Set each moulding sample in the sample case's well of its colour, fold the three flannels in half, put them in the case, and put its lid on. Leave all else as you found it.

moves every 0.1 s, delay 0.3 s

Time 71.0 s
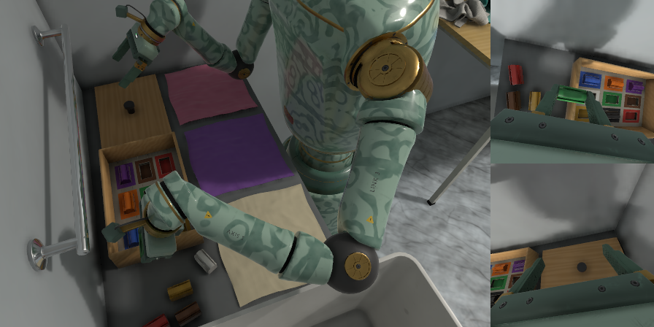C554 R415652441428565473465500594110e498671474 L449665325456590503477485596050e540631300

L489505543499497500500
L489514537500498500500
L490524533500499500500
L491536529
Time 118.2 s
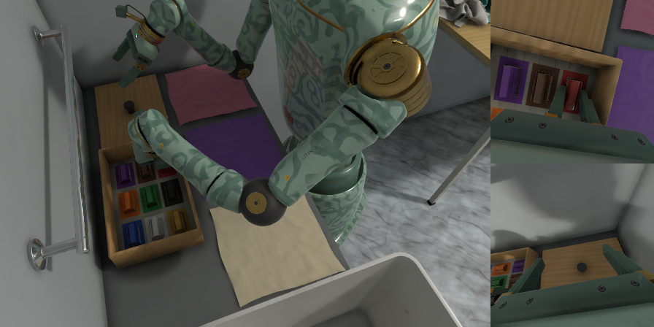C554 R415652441428565473465500594110e497672474 L446689391491595529595499531026e510641334

L501495499
L502488497
L502480494
L503474491499500500500
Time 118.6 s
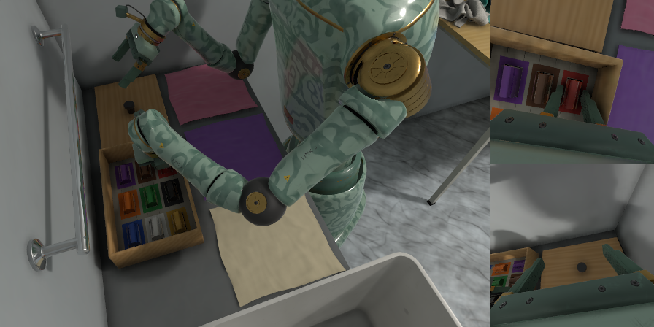C554 R415652441428565473465500594110e497672474 L446689391491595529595499531034e510641334

L505467488495500499511
L508461483489499497500
L507467485489499496500
L503483492494500498500
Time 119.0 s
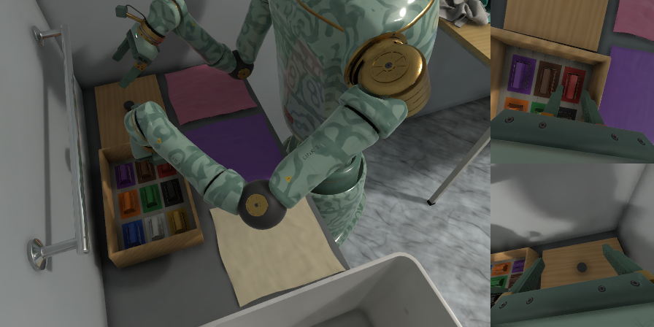C554 R415652441428565473465500594110e497672474 L447680388491596528595500531039e509638330

hold
hold
L501499500
hold
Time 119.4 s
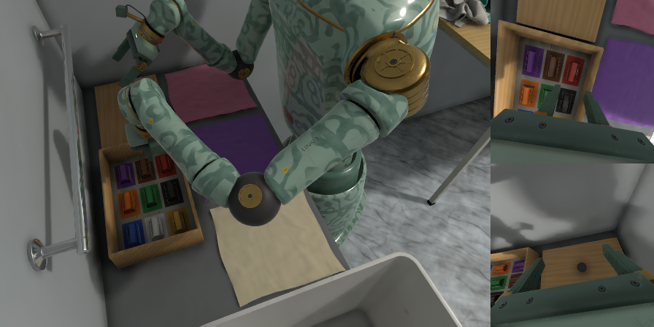C554 R415652441428565473465500594110e498671474 L449669383494598517595501532045e505627326

hold
hold
B496500500
B486500500
B476500500
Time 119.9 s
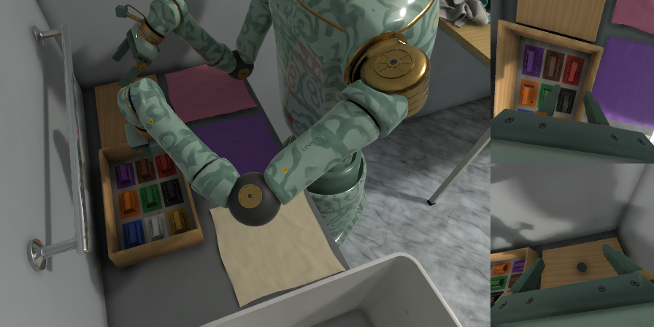C554 R415652441428565473465500594110e497672474 L449669383494598517595500531045e505627326

B475500500
B485500500
hold
hold
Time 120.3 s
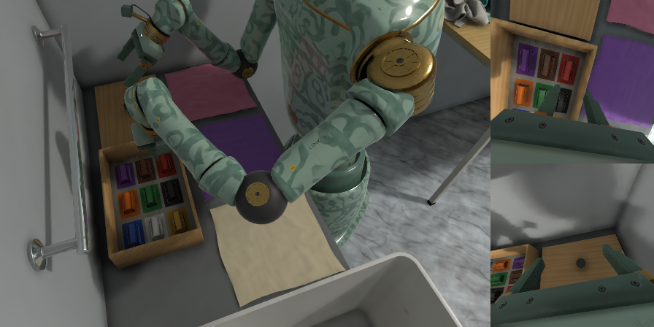C554 R420652443429565473465500594110e503672476 L454669385494598517595500531045e510627328

hold
hold
hold
hold
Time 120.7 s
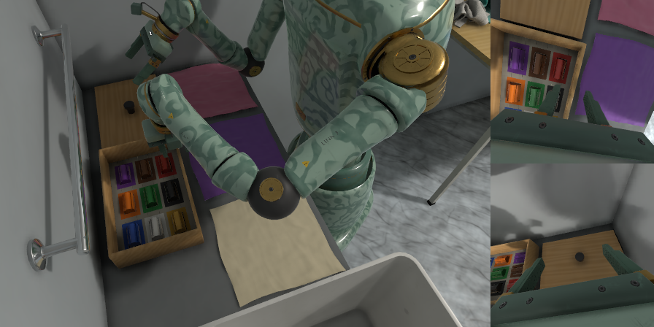C554 R423652444429565473465500594110e506672478 L457670386494598517595500531045e514627329

hold
hold
hold
R500501500 L500501500
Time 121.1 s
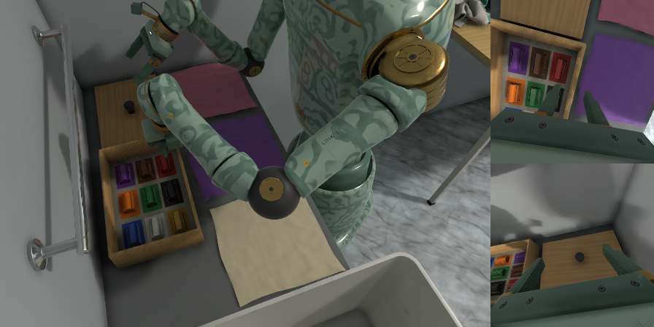C554 R423652445428565473465500594110e506672478 L457669386494598517595500531045e514627329

Re507496498 Le503498503
Re512491497 Le505495505
Re515489496 Le506493506
Re516488496 Le507494506
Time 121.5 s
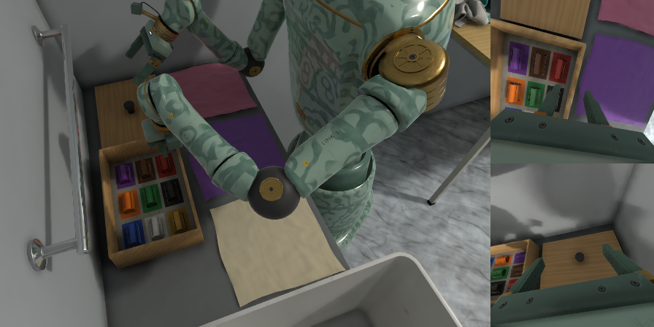C554 R423652445428565473465500594110e506672477 L457669386494598517595500531045e514627329

Re517485497 Le508492507
Re518483497 Le508490508
Re518482496 Le508489509
Re517481497 L501501500e508489509
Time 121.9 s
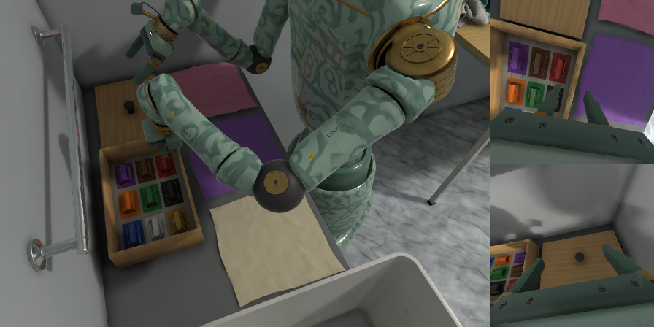C554 R423652445428565473465500594110e512667476 L457669386494598517595500531045e516624332

Re516481497 Le508488509
Re515481498 L501500501e508488509
Re514481499 L501499500e507488509
Re512482499 Le506488509
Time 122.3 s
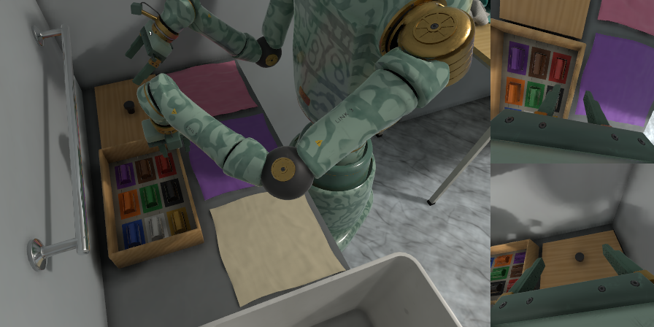C554 R423652445428565473465500594110e519659475 L457670386494598516595500531045e520619336

R501499500e509484499 L500499500e505489508
Re507487499 Le504491506
Re505490499 L501499500e503493504
R501499500 L501498500e502495503
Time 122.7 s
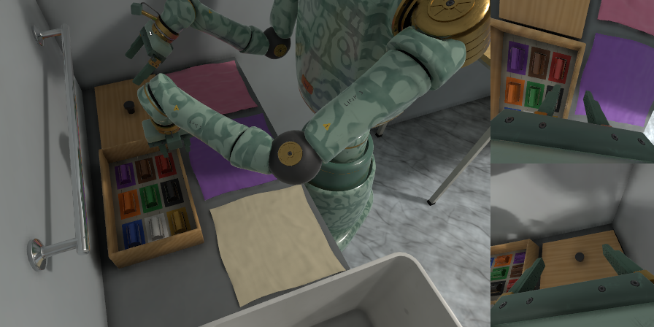C554 R423652445428564473465500594110e525651474 L458670387494598517595500531045e523614340

L500498500
hold
hold
hold
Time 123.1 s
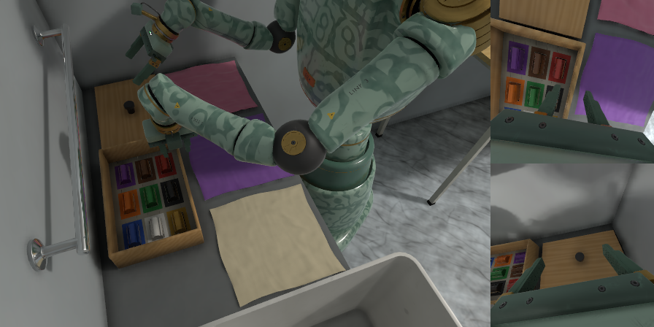C554 R424652444428565473465500594110e527646474 L458669386494598516595500531045e524611342

hold
L504499500500500500504
L523500501497500499500
L543502501494500498505
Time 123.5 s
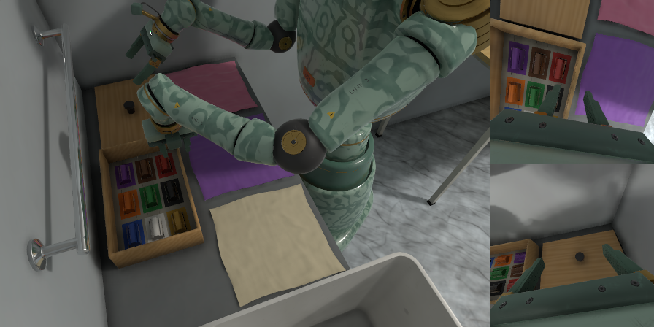C554 R424652444428565473465500594110e528646474 L458669386494598516595500531045e524611342

L551503500493500497500
L551505500494500497505
L550511500494500497500
L549517500495500498505
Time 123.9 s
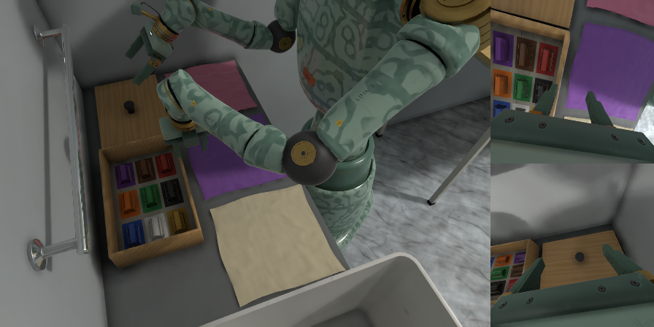C554 R424652444428564473465500594110e528646474 L472670387496599510595501531054e530613335

L548523500495500498500
L543525500496500498500
L527516500
L510506501
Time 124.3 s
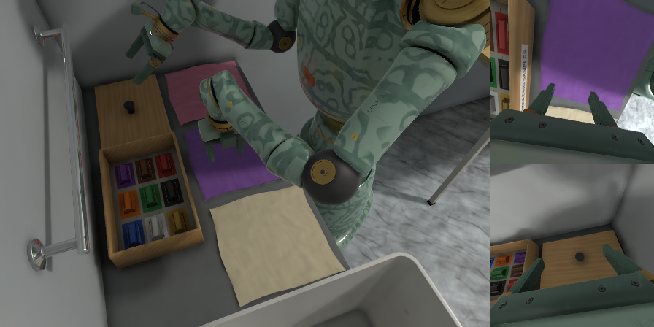C554 R424652444428565473465500594110e528646474 L491676387498600503595501531064e536615330

hold
hold
L500499500
hold
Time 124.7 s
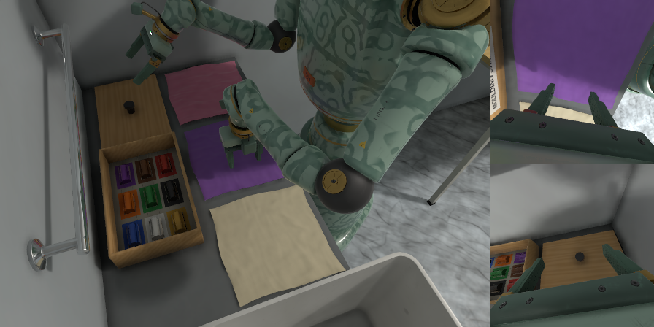C554 R424652444428565473465500594110e528646474 L500682387500600500595500531064e542619328

R500499501501500501500
R498498505505499503500
R494496511511498507500e500500502
R490492518519496511500e501500503
R487487524529495515500e502501505
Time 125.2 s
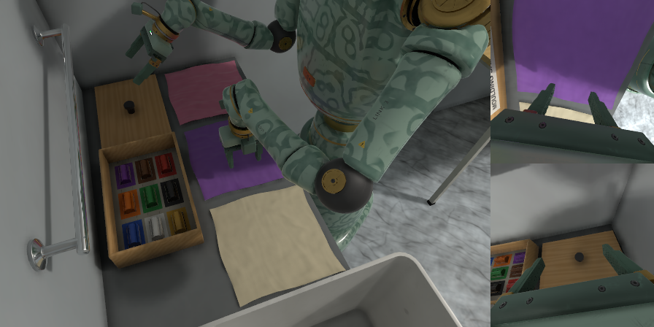C554 R423652445428564474465498594110e528646474 L500682387500600500595500531064e542619328

R486480528538493520500e503502507
R486472530547492522500e504502509
R487462528556491524500e505502511
R491452522565490525500e505502512
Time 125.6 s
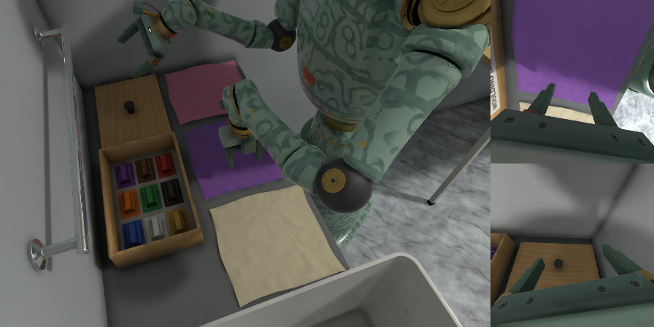C554 R419647453417556490463460584110e528646475 L500682387500600500595500531064e542619328

R497444512573491526500e506502513
R504438498582493527500e507501514
R513439479588495527500e507501514
R522446460593498529500e507501515
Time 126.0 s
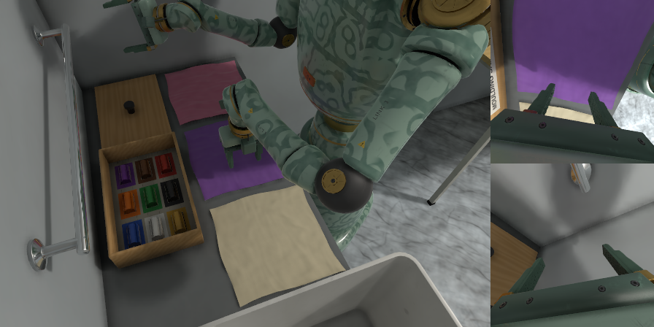C554 R414630464403519512482402512110e530647480 L500682387500600500595500531064e542619328

R531459443597500532500e508501517
R539479430599502535500e508500518
R545502425599503539500e507500519
R547527426599503542500
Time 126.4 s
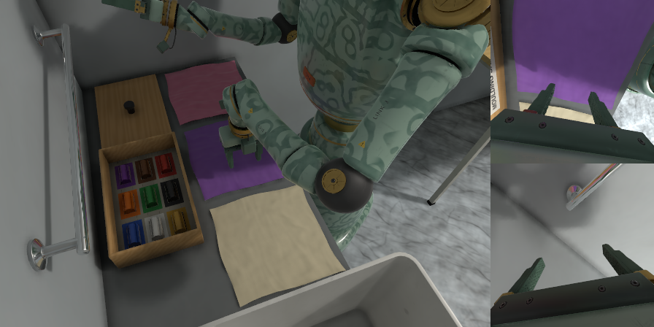C554 R420605453406468495516470406110e532648487 L500682387500600500595500531064e542619328

R546550436596501546500
R543568452593497548500e501496528
R537580472589494547500e504496521
R530583491585490546500e504496519
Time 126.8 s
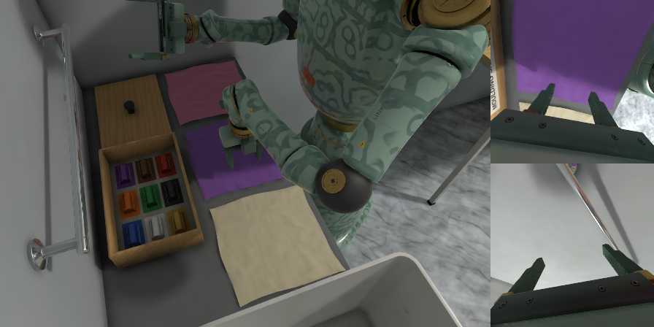C554 R439610421427467440486593466110e537648492 L500682387500600500595500531064e542619328

R522581510581488542500e503496518
R515572525574486538500e503496516
R509560536568485533500e504497514
R505545541561486527500e503497511
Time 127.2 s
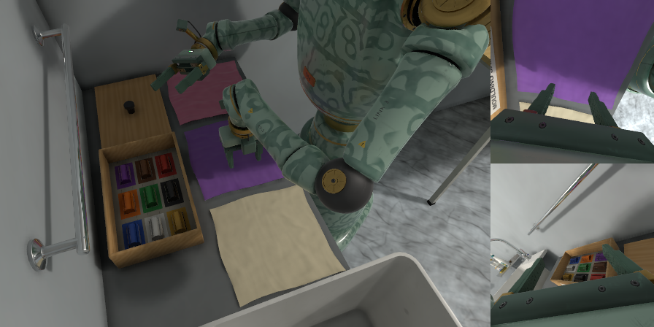C554 R454644412440519422429531563110e539647502 L500682387500600500595500531064e542619328

R502533541554488522500e503497509
R500522538546489517500e503498507
R499514533538491513500e502498505
R499508526528494510500e502499504
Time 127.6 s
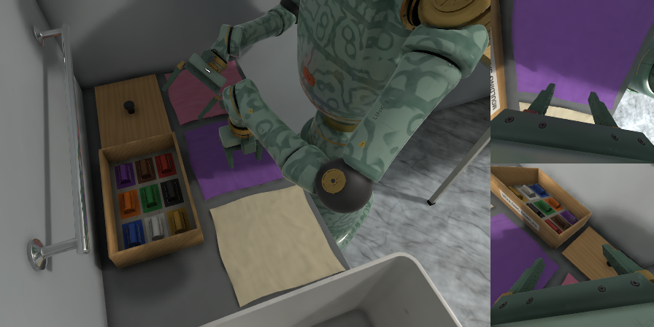C554 R457668427435556449425440530110e541645509 L500682387500600500595500531064e542619328

R500504518519496506500e502500502
R500501509510498503500
R500500503
hold
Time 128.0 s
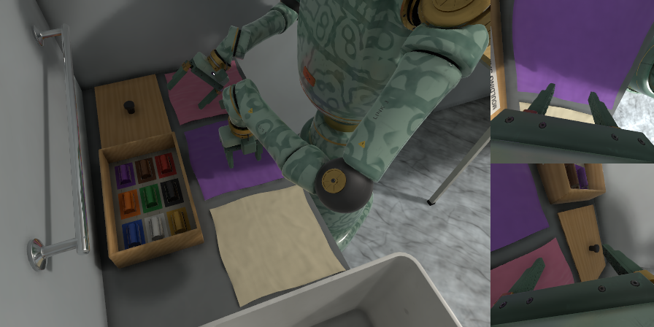C554 R457674441428564474438423482110e542644512 L500682387500600500595500531064e542619328

hold
R508502494502501493493
R516505489504501487487
R520505486505500484500
R521505487505500484493
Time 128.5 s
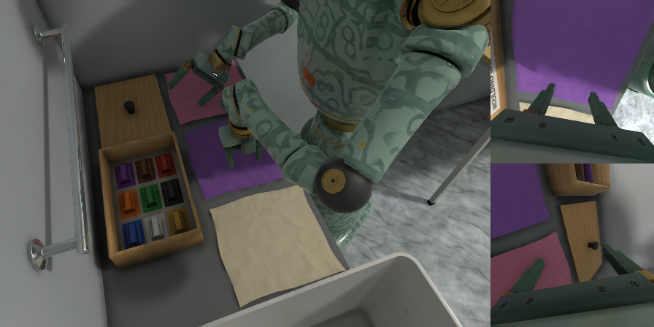C554 R457674442427564476439423479110e542644512 L500682387500600500595500531064e542619328

R521505487505500484500
R520506487505500484494
R520505487505500485500
R519504488505500486500
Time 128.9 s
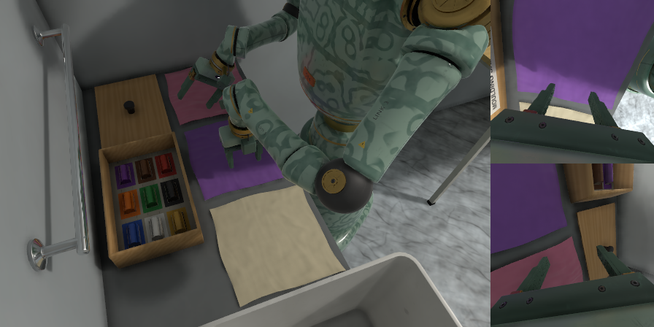C554 R465677437443580481424440475090e543647501 L500682387500600500595500531064e542619328

R513502493504500491500e497500482
Re488500503
R502501500500500498493e486500510
R508502495502501493500e494500492
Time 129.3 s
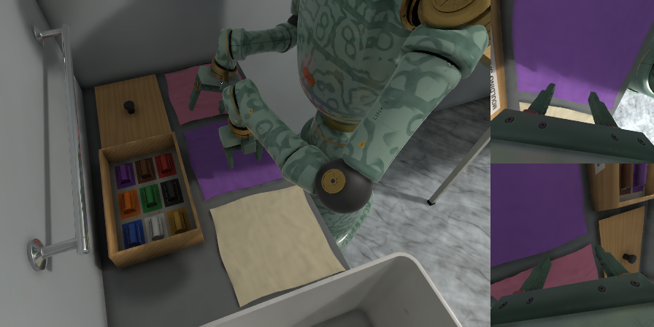C554 R474679431462592487413460471084e545648486 L500682387500600500595500531064e542619328

R515503491504501489500e502499474
R512502492503500491500e499499484
Re490500503
R502500500500500498494e488500508
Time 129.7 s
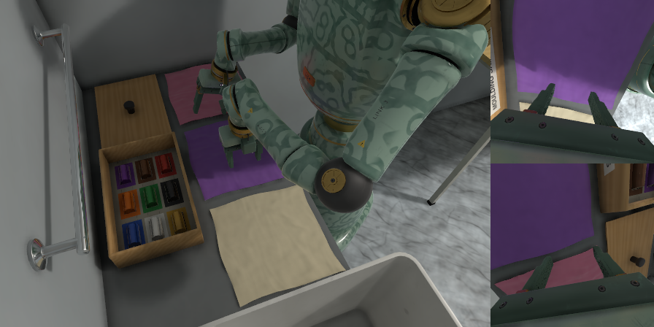C554 R476680430469595490410467470077e541648486 L500682387500600500595500531064e542619328

R510502495502500493500e496500491
R516502491504500489500e498499480
R511501492503500492500e486499495
Re473498517
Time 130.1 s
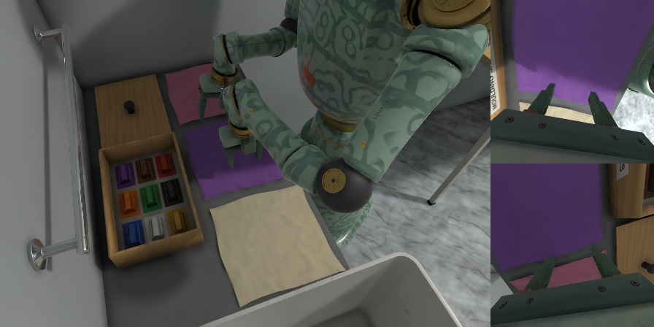C554 R479680428477597492408476470071e539648483 L500682387500600500595500531064e542619328

Re465497527
Re461494528
Re459490526
Re458486524
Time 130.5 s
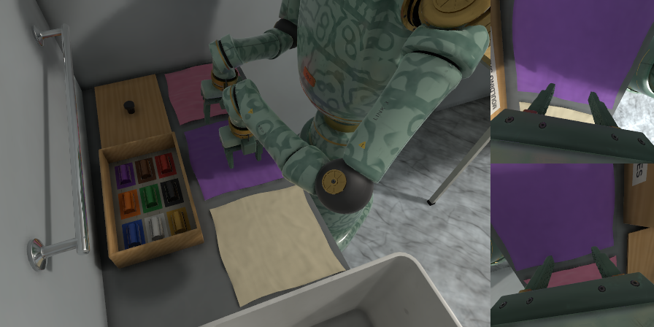C554 R484681425488599496406487469071e529647485 L500682387500600500595500531064e542619328

Re457482521
R502500500500500498493e459480516
R509501495501500493500e469484502
R515502491503500488500e483493488
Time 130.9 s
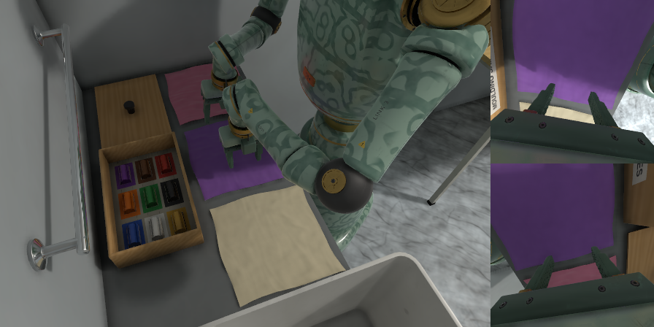C554 R484681425488599497406487469071e516644493 L500682387500600500595500531064e542619328

R512501493503500491500
hold
hold
hold
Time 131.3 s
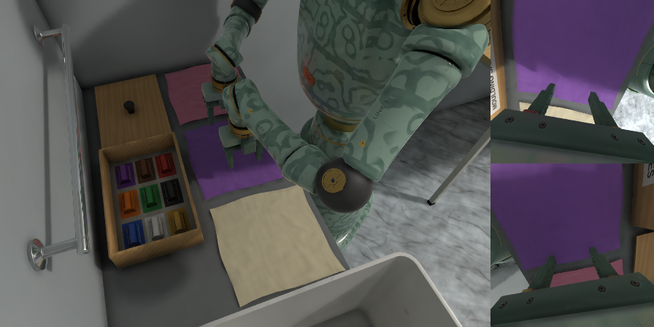C554 R488682423499600500405499468064e502638493 L500682387500600500595500531064e542619328

R500500500
hold
hold
R501511499 L499511499
R501521497 L498521498
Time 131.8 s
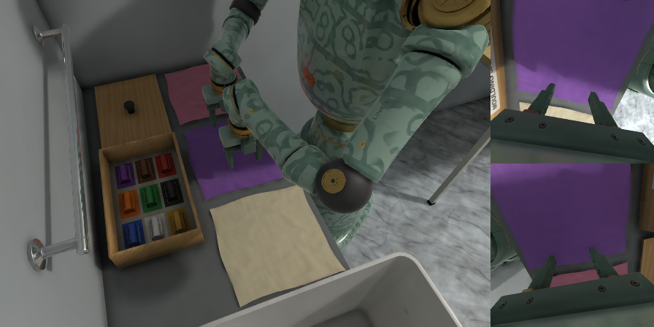C554 R488682422500600500405500468064e502638493 L500682387500600500595500531064e542619328

R501522497 L499522499
R501518498 L499518500
R501513499 L500514500
R501509500 L500510499
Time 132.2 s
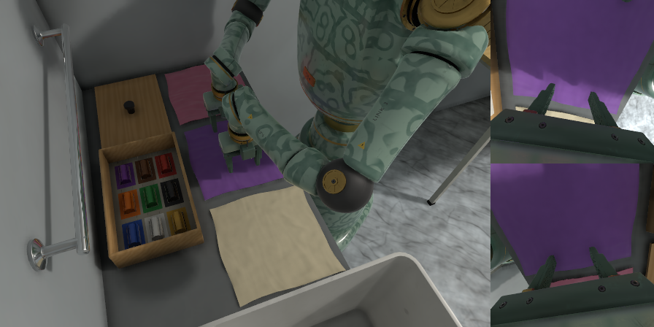C554 R488688422500600500405500469064e504639492 L500687386500600500595500531064e543621329

R501507500 L501507500
R500506500 L500505500
R500505500 L500504500
R500506500 L500504500
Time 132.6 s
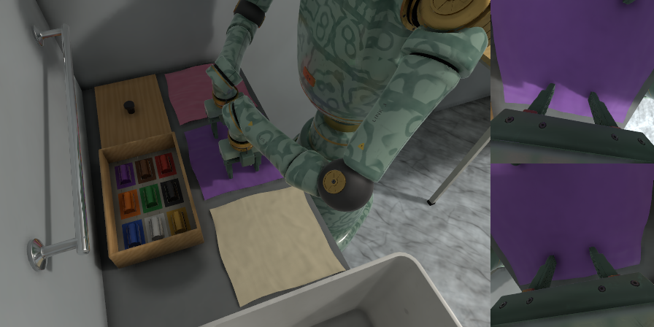C554 R489693421500600500405500468064e505639492 L500693386500600500595500531064e544623331

R500506500500500500500
L500505500
hold
hold
R500505500 L500503500
R500503500500500500493 L500502500500500499493
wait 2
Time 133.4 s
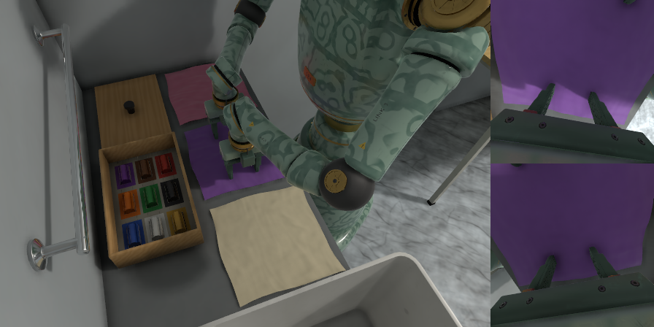C554 R489694421500600500405500468064e506639492 L500694386499600500595501531064e545624331

hold
hold
hold
hold
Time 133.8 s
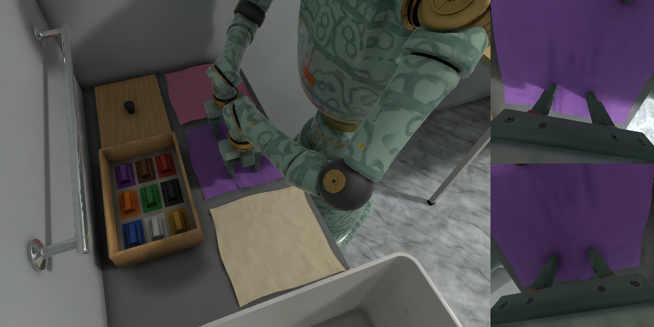C554 R489694421500600500405500468057e506639492 L499694386499600500595501531057e544624331

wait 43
R500503500500500500492 L501502500500500499493
hold
hold
L501502500501500500497
hold
L501502500500500499500
hold
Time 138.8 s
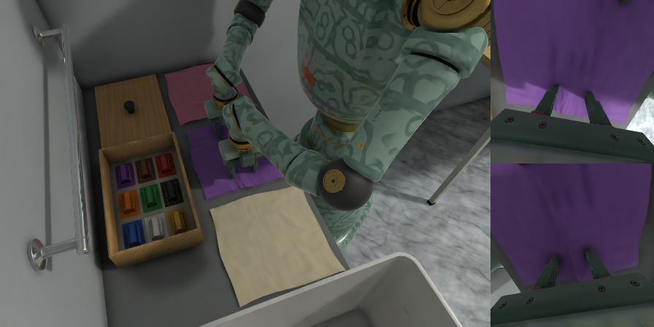C554 R489694421500600500405500468050e506639492 L499694386500600499595501531050e544624332

R500503500500500500492 L501502500500500499495
hold
hold
hold
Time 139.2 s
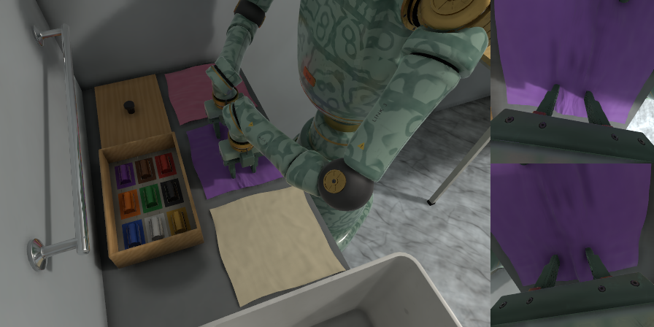C554 R489694421500600500405500468050e506639492 L499694386499600500595501531048e544624331

R500503501500500500493 L501502500500500499492
hold
hold
hold
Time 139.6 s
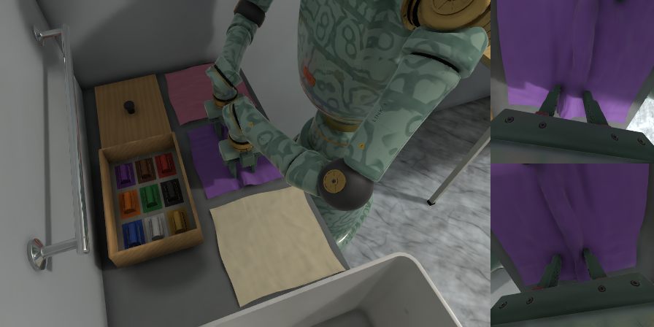C554 R489694421500600500405500468043e506639492 L499694386499600500595501531043e544624331

R500503501501500500492 L501502500500500500493
hold
hold
hold
R500503501500500500492 L501502500500500499493
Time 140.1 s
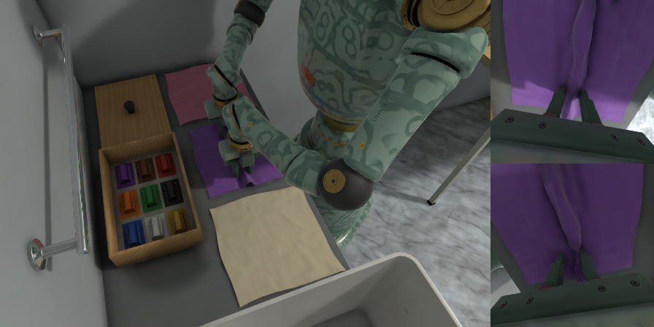C554 R489694421500600500405500468029e506639492 L499694386499600500595501531029e544624331

hold
L501502500500500499497
hold
R500503501500500500492 L501502500500500500495
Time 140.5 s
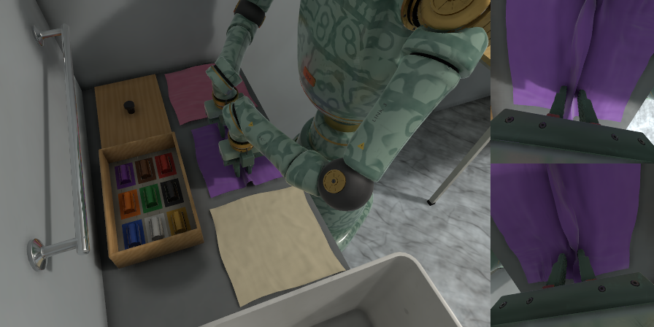C554 R489694421500600500405500468022e505639492 L499694386499600500595501531022e544624331

hold
L502502500500500499497
hold
hold
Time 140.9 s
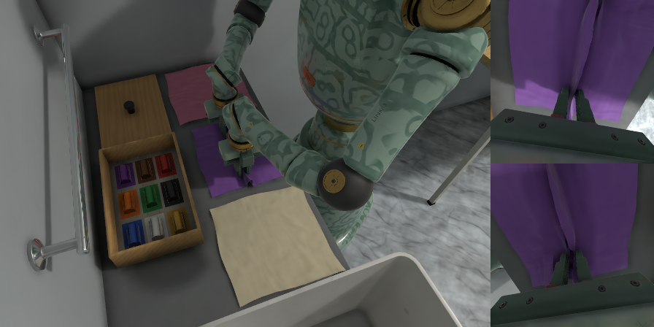C554 R489694421500600499405500468015e505639492 L499694386499600500595501531015e544624332

R501503501501501500494 L501502500500500500496
hold
R501503501500500500497
L501501500500500499497
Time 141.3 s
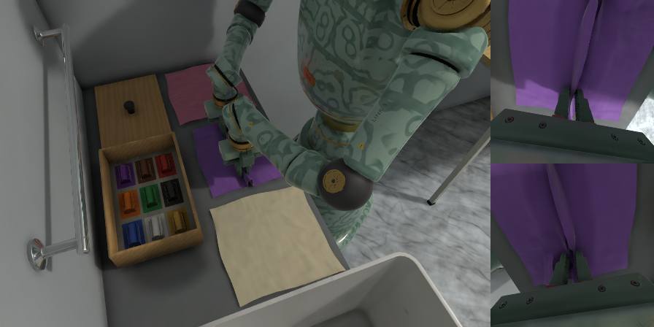C554 R489694421500600500405500468009e506639492 L499694386499600500595501531007e544624331

R500503501500500499497
L501502500500500499497
hold
hold
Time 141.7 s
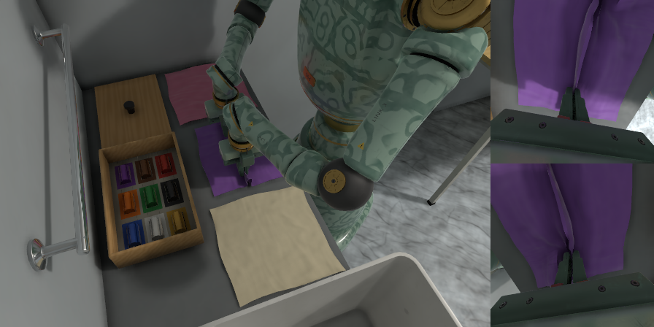C554 R489694421500600499405499468003e506640492 L499694386500600500595501531002e544624332

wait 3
R499494501500501501500 L501493499500500501500
R498485501500501502500 L500483498
R497478501500500504500 L498477497499500503500
R495475500499500505500 L496475497498500504500
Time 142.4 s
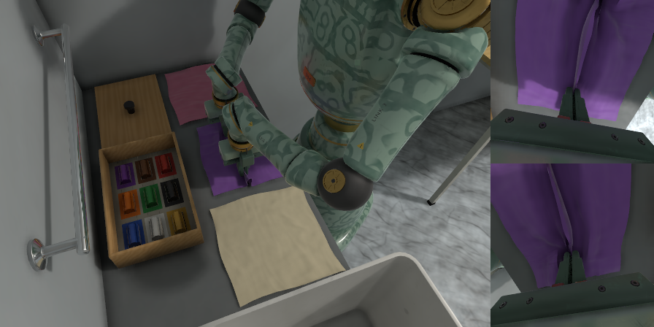C554 R489693421500600499405500468003e506639492 L500694386500600500595500531002e544624332

R491472499498500507500 L492472495497500507500
R487470497498500509500 L488469494496500509500
R481468495497500512500 L482468492495500511500
R477468493496500514500 L478469490495500513500
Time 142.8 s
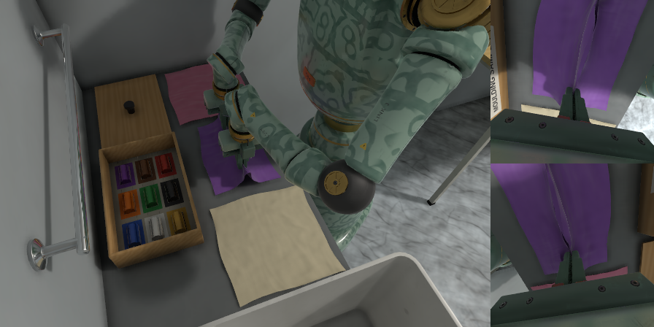C554 R487684421494600497405494469003e504639493 L498683386494600499595506531002e544621328

R473472491496500514500 L474472489495500514500
R471475490497500514500 L472475487495499513500
R467477489496500514500 L468478486495499513500
R467480489496500513500 L467480486495500513500
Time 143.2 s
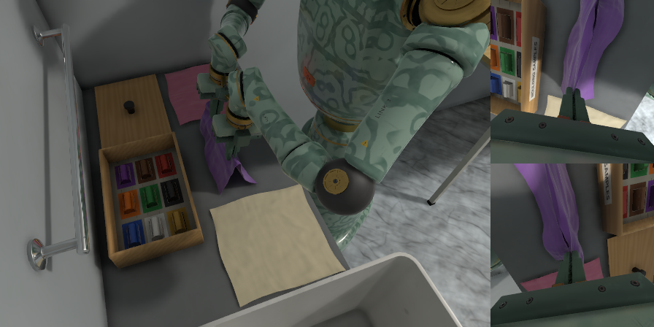C554 R479670418477597491408476470003e500636492 L490670383477597493592524530002e541616325

R478488494498500509500 L479488491496500509500
L493495496
hold
L500499498
